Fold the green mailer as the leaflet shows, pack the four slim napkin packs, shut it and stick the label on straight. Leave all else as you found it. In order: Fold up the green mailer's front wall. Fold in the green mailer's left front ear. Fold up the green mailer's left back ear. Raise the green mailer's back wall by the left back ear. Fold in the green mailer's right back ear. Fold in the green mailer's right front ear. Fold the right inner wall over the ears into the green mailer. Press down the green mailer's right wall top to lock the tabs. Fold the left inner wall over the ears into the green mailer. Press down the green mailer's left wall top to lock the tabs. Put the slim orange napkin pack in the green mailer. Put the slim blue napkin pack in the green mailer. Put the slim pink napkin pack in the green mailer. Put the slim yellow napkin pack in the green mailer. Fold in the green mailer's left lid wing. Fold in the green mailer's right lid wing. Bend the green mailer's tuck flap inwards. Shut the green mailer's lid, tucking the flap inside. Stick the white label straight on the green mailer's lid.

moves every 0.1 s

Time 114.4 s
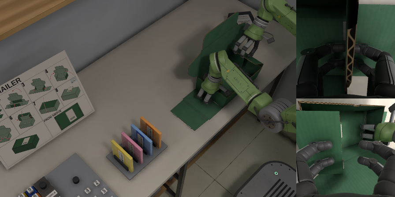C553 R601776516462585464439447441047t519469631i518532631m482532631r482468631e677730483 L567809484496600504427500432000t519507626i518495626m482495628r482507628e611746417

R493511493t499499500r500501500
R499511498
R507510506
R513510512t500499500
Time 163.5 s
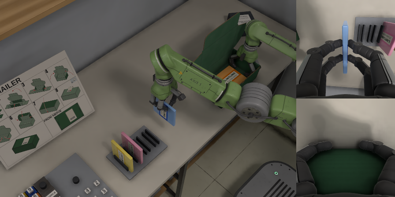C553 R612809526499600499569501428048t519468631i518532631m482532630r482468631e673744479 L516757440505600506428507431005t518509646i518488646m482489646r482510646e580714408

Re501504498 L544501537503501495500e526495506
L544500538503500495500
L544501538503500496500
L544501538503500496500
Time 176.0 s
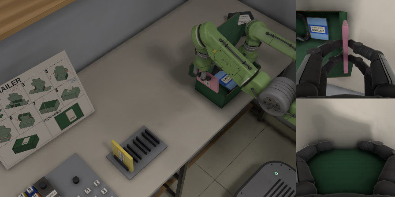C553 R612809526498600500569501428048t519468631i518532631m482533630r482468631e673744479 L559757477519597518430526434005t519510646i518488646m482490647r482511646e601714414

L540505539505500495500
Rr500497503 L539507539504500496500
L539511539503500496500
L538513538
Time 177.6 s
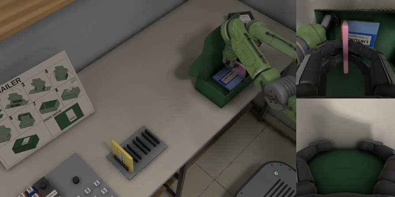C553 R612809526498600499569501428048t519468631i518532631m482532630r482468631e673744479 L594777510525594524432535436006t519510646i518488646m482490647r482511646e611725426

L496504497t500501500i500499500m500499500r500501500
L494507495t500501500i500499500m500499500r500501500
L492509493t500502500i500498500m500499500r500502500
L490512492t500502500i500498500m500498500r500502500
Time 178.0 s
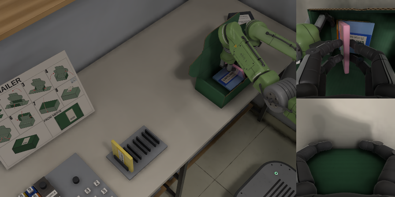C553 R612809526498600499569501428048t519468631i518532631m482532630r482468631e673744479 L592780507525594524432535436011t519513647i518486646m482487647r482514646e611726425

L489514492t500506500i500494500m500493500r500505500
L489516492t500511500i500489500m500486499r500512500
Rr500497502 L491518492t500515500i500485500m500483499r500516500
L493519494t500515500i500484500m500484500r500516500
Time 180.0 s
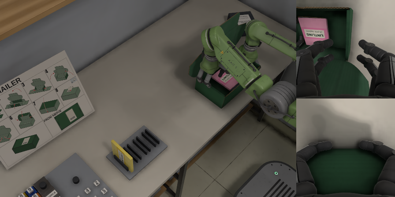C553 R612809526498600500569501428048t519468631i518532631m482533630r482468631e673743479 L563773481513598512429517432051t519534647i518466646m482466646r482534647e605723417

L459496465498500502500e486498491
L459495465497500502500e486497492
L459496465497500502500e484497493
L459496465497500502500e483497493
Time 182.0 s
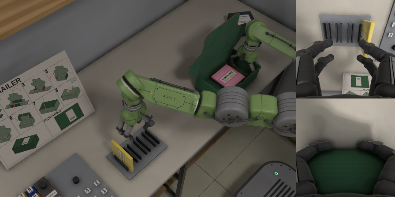C553 R612809526499600500569501428048t519468631i518532631m482533630r482468631e673743479 L487764415501600500428501430051t519534647i518466646m482466646r482534647e562710401

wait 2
Rr500497502
L500500502
L500501502
Rr500497503
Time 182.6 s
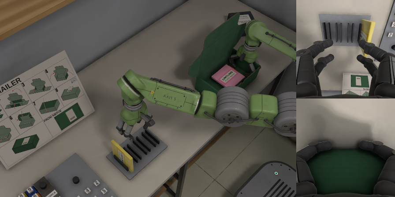C553 R612809526499600499569500428048t519468631i518532631m482532630r482467630e673743479 L487764415500600500428500430051t519534647i518466646m482466646r482534647e562710401

hold
hold
L490503491t500495500i500505500m500505500r500495500
L478507480
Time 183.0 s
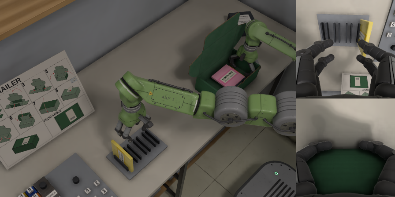C553 R612809526499600499569501428048t519468631i518532631m482532630r482467630e673743479 L484765412501600500428500430047t519531647i518468647m482468646r482532647e561710401

L472513474t500495500i500505500r500495500
Rm500499505 L474519476t500495500i500505500m500505500r500495500
L482525483t500495500i500505500m500505500r500495500
L490528490t500495500i500505500m500505500r500495500
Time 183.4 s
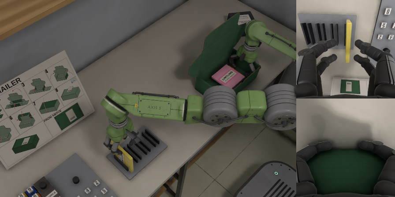C553 R612809526499600499569500428048t519468631i518532631m482533630r482468630e673743479 L475774404501600500428501430035t519525647i518474646m482474646r482526647e551703397

L496527497t500495500i500505500m500505500r500495500
Rr500498504 L499521500t500495500i500505500m500505500r500495500
L500512501t500495500i500505500m500505500r500495500
Lt500495500i500505500m500505500r500495500
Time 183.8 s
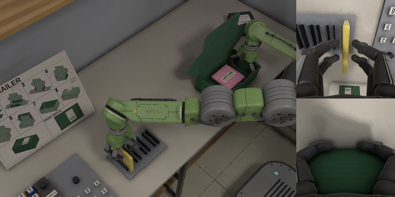C553 R612809526499600499569501428048t519468631i518532631m482533630r482468630e673743479 L474781403501600500428501430023t519519647i518480646m482479646r482520647e549702396

L500500501t500495500i500505500m500505500r500495500
Rm500498505 Lt500495500i500505500m500505500r500495500
Lt500495500i500505500m500505500r500495500
Lt500495500i500505500m500505500r500495500
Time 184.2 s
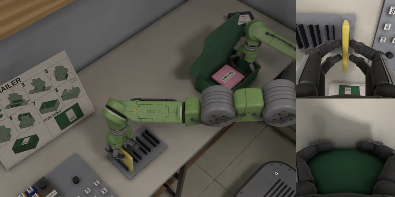C553 R612809526499600499569501428048t519468631i518532631m482533630r482468631e673743479 L474781403500600500428500430011t519513647i518486647m482485646r482515647e549702396

Rr500497503 Lt500495500i500505500m500505500r500495500
Lt500500499i500500499m500505500r500495500
Lm500500499r500495500
Lt500495498i500506498m500504498r500496498
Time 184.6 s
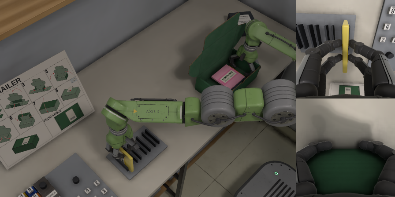C553 R612809526499600499569501428048t519468631i518532631m482533630r482468631e673743479 L474781403500600500428500430010t519512646i518486646m482486647r482511647e549702396

L500498501t500491498i500511497m500510496r500491496
L500484501t500489496i500516494m500515494r500487493
L501467502
L505455505
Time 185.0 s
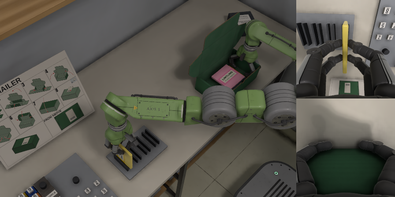C553 R612809526499600499569501428048t519468631i518532631m482533630r482468631e673743479 L474773403500600500428500430005t519509646i518488646m482488646r482510646e550703396

L511451510r500488495
L523459521501501498500r500489495e517504507
Re500505497 L535473531502501497500e524511511
L542488536502500497500
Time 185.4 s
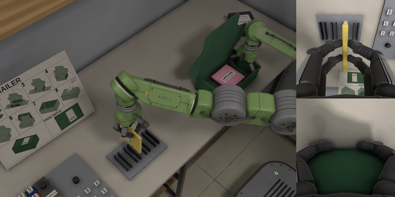C553 R612809526499600499569501428048t519468631i518532631m482532630r482468631e673743479 L485758412501600502428502431005t519509646i518488646m482488646r482510646e558705399

L544496539502500496500
L545499540502500496500
Rm500499504 L545501540502500496500
L545502540503501496500
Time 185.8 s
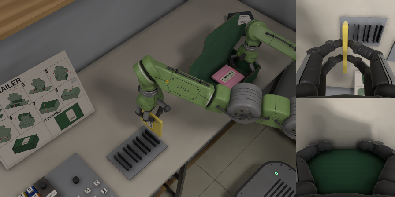C553 R612809526499600499569501428048t519468631i518532631m482532630r482468631e673744479 L504757428504600505428506431005t519509646i518488646m482488646r482510646e572709404

L545501540503501496500
L545501540502500496500
L545501540502500496500
L545501541503500496500
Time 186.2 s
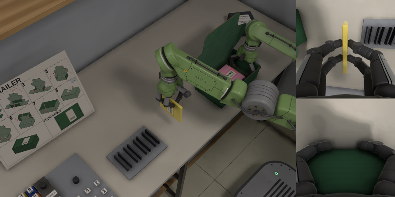C553 R612809526499600499569501428048t519468631i518532631m482533630r482468631e673744479 L522757444508599508428511432005t519509646i518488646m482488646r482510646e584711408

L544501540
L544501540502500497500e523503508
L544501541503501496500t500490496i500515494r500490496e520503507
L544502541504501495500e518504507
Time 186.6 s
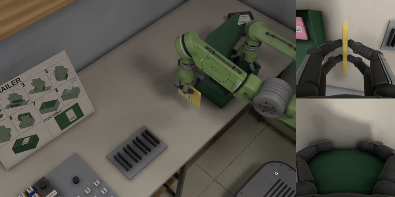C553 R612809526499600499569501428048t519468631i518532631m482532630r482468631e673744479 L541757460512599511428516433005t519509646i518488646m482489646r482510646e594712411

Re501502498 L543502541504500495500e516507508
L543503541504500494500e514506508
Re501501498 L543502542505500494500e512507509
Re501501498 L542503541505500494500e511510509
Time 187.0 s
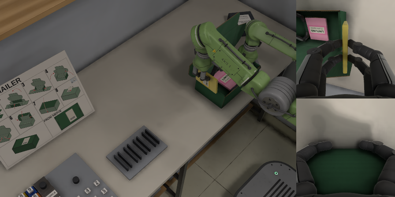C553 R612809526498600500569501428048t519468631i518532631m482532630r482468631e673743479 L559757477518597517430525434005t519509646i518488646m482489646r482510646e601714414

L542505541505500494500
L541506541505500495500
L541509541504500496500
L541513540
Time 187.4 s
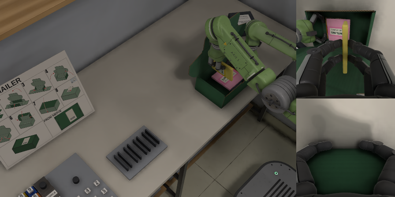C553 R612809526499600500569501428048t519468631i518532631m482532630r482468631e673743479 L577760493524594523431533435005t519509646i518488646m482489646r482510646e605718419

Rr500498502 L540517539
L536521535501500499500
Rm500499504 L530525530
L519527520
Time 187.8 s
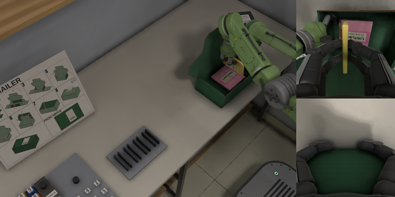C553 R612809526499600499569501428048t519468631i518532631m482532630r482467630e673743479 L591769507525594523431534436005t519509646i518488646m482489646r482510646e610721425

Rr500498503 L509525510t500490495i500515493m500512495r500490496
L501516503
hold
L499501501
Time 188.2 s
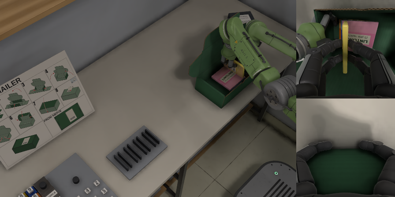C553 R612809526499600499569501428048t519468631i518532631m482532630r482468630e673743479 L592775508525594523432534436005t519509646i518488646m482489646r482510646e610724425

hold
Lt500492497i500512495m500509497r500493498
L498502499t500497499i500504499m500503499r500498499
L496504497t500501500i500499500m500499500r500501500
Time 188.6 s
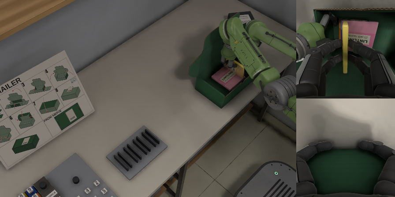C553 R612809526499600499569501428048t519468631i518532631m482532630r482468630e673743479 L592775508525594524432534436006t519510647i518488647m482488646r482511647e610724425

L493507494t500501500i500499500m500499500
L491509493t500502500i500499500m500498500r500501500
L490512492i500498500m500498500r500502500
L490514491t500506499i500494499m500494499r500505499
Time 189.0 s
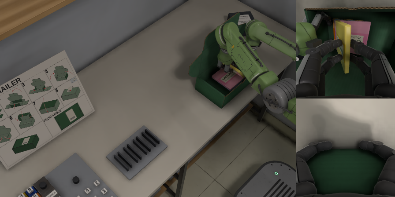C553 R612809526499600499569501428048t519468631i518532631m482532630r482468630e673743479 L588779505525594524432535436012t519513647i518485647m482485646r482514647e610726424

L491517491t500513499i500488499m500488500r500511499
L491518493t500517500i500483500m500484501r500515500
Rr500499504 L492518494t500516500i500484500m500484500r500516500
L493517495i500491500m500490500
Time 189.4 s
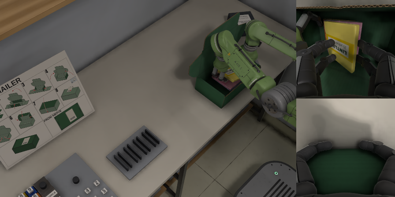C553 R612809526499600499569501428048t519468631i518532631m482533630r482468630e673743479 L585786501525594523432535436047t519532646i518468646m482469647r482530646e609729422

L495518496i500496500
L496516498r500503500
Rr500498503 L496513498
L496509497
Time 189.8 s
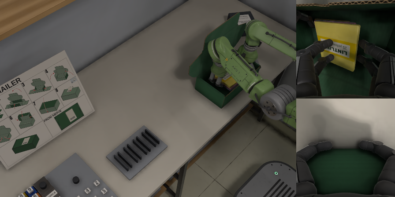C553 R612809526498600500569501428048t519468631i518532631m482533630r482468631e673743479 L583792500525594523432535436052t519534646i518466646m482466646r482534646e608731421

L496504496
L495499496
L496486497498500502500
L498473498495500505500
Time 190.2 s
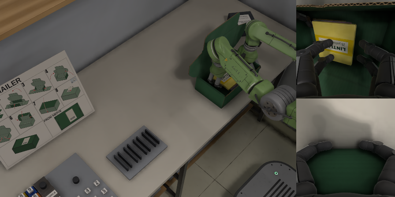C553 R612809526498600500569501428048t519468631i518532631m482533630r482468631e673743479 L581789498523595522431532435052t519534646i518466646m482466646r482534646e608731420

L497461496494503507500
L494456492494506507500
L489455484495510506500
L485458477497514505500
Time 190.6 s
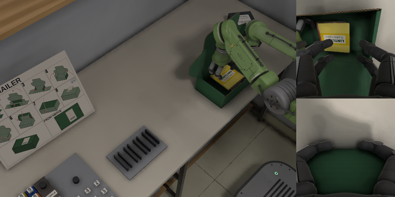C553 R612809526498600499569501428048t519468631i518532631m482533630r482468631e673743479 L578771493515598514422520441052t519534646i518466646m482466646r482534646e609723421

L479463473498518504500
L475466473498521503500
L469468479499524502500
L463469487500526502500
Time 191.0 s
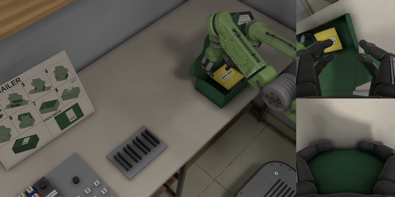C553 R612809526498600500569501428048t519468631i518532631m482533630r482468631e673743479 L567756482514599509407516468052t519534646i518466646m482466646r482534646e605715419

Rr500498503 L462473493500524502500
L467479497500520502500
L480488500500512501500
Rm500498505
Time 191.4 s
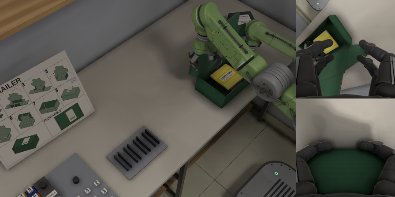C553 R612809526498600500569501428048t519468631i518532631m482533630r482468631e673743479 L555749481515599506402515491052t519534646i518466646m482466646r482534646e597708423

L500500501499501501500
hold
L500500501500500500500
hold
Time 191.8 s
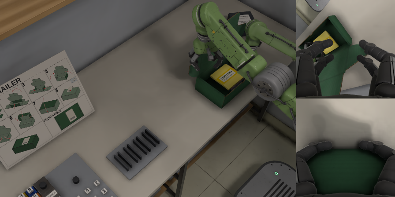C553 R612809526498600499569501428048t519468631i518532631m482532630r482468631e673743479 L556748481514599505401514492052t519534646i518466646m482466646r482534646e597708424

hold
hold
hold
L489502512e491494509
L479506522e483492518
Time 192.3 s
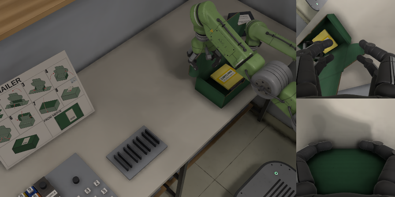C553 R612808526498600500569501428048t519468631i518532631m482532631r482467631e673743479 L553749484514599505401515492052t519534646i518466646m482466646r482534646e595707425

Rm500499504r500498502e501503498 L479517521e483503517
L486530514500499500500
L495535507501494501500
R503513497 L501534503501488501500
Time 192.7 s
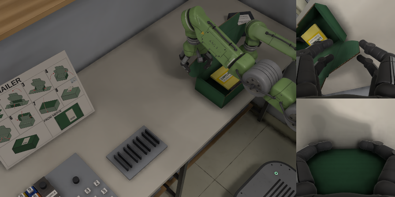C553 R612809526499600499569500428048t519468631i518532631m482533630r482468630e673743479 L548761489514599506402515486052t519534646i518466646m482466646r482534646e591711430

L505528502502481501500
L507521502503475501500
Rr500498503 L511513500506466502500
L516507498509459502500
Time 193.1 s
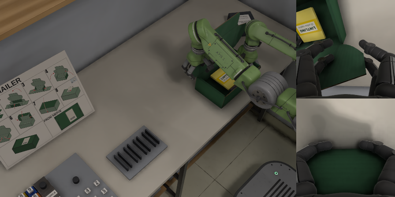C553 R612809526499600499569500428048t519468631i518532631m482533630r482468630e673743479 L552769489507598517416515448052t519534646i518466646m482466646r482534646e596719424

L518502499512458502500
L519501500513461503500
L520501502513470503500
L522501503512481504500r500498500
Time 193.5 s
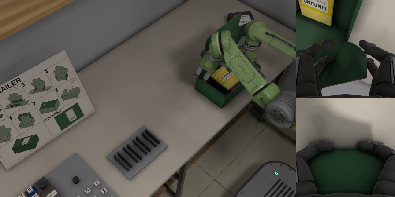C553 R612809526499600499569501428048t519468631i518532631m482532630r482467630e673743479 L559768489490593535449525418052t519534646i518466646m482467646r482537647e610728411

L524502503508495505500r500496500
L526504502504507507500r500495500
L526506504501515509500r500494500
Rm500499505 L524507508500517509500r500493500
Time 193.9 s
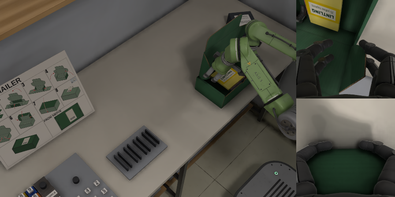C553 R612809526499600500569501428048t519468631i518532631m482532630r482467630e673743479 L569769490483589542439524425052t519534646i518466646m482466646r482537647e619733403

L521509512500516508500r500492499
Rr500499503 L518510516500513507500
L513511519500510506500r500494499
Rm500500505 L508511522501507506500r500495500
